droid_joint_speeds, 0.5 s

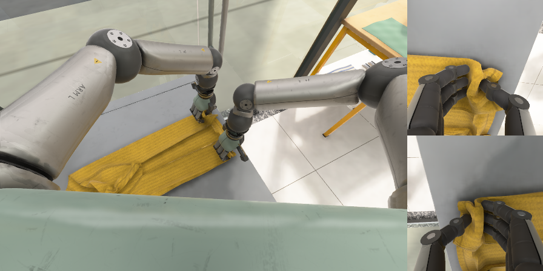R joints 78 24 -111 104 -65 -15 47, 418 -80 20, -2 4 -100, -52 85 4, 15, tips 0 -15 142, 23 19 145, 0 18 145, -23 18 145. L joints 84 -2 -123 56 -61 11 -85, 590 26 19, 0 4 -100, 52 -85 -3, 16, tips 0 15 142, 23 -18 145, 0 -19 145, -23 -19 145. Torso joints 806. Base. Head 3 62. Camera 119 3 714, 47 2 -88, 5 -100 0

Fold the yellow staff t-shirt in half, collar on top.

[0.00, -0.01, 0.00, 0.00, -0.01, 0.00, 0.02, 1.00, 0.000, 0.009, -0.002, 0.000, -0.009, -0.002, 0.000, -0.009, -0.002, 0.000, -0.009, -0.003, 0.01, 0.04, 0.01, 0.06, 0.00, -0.02, 0.01, 1.00, 0.000, -0.008, -0.001, 0.000, 0.010, 0.001, 0.000, 0.006, 0.000, 0.000, 0.007, 0.000, 0.000, 0.000, 0.000, 0.000, 0.00, 0.00]
